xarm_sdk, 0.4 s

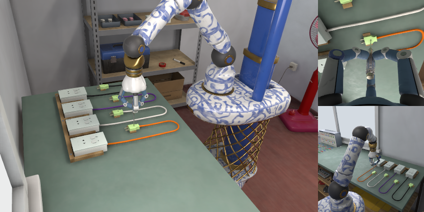R 539 126 99, 0 0 -100, -74 67 0, 8, tips 0 -13 132, 10 6 132, -10 6 132. Base. Camera 831 964 686, -36 -76 -54, -92 40 5
arm.set_servo_cartesian([538.7, 126.3, 99.0, 179.9, -0.1, -132.2])
arm.set_gripper_position(51)
arm.move_thumb(0.0, -12.9, 132.2)
arm.move_index(10.1, 6.0, 131.7)
arm.move_middle(-10.4, 6.2, 131.6)
base.move(0.0, 0.0, 0.0)

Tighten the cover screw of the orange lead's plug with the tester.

arm.set_servo_cartesian([538.2, 126.0, 95.1, 180.0, -0.2, -132.1])
arm.set_gripper_position(0)
arm.move_thumb(0.0, 2.2, 122.0)
arm.move_index(-9.0, -7.7, 111.7)
arm.move_middle(8.6, -5.8, 114.5)
base.move(0.0, 0.1, 0.0)
